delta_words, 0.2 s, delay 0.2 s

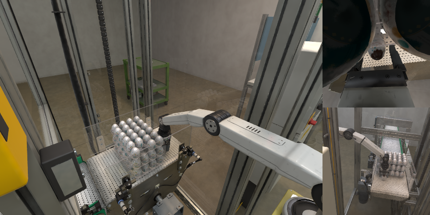R 15 657 719, -3 100 3, -60 -4 80, 60. Camera 703, 0 48 88, 100 0 0

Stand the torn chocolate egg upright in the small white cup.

R up 20
